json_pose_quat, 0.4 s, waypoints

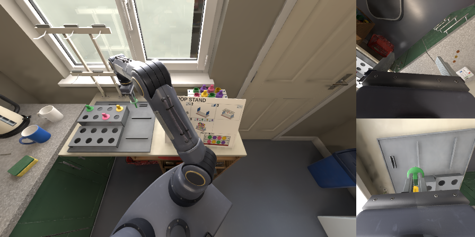R 595 -233 185, 0 1 -100, -71 70 0, 11. L 343 465 321, 0 0 -100, 0 100 0, 110. Base. Head -45 53. Camera 26 -51 688, 43 -43 -79, -70 -71 0
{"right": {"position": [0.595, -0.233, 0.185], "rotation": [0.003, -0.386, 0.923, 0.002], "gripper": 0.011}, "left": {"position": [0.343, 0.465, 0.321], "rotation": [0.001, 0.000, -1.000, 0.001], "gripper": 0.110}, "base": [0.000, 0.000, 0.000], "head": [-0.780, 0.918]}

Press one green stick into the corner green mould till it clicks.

{"right": {"position": [0.542, -0.372, 0.195], "rotation": [0.001, -0.386, 0.923, 0.001], "gripper": 0.000}, "left": {"position": [0.343, 0.464, 0.321]}, "head": [-0.778, 0.918]}
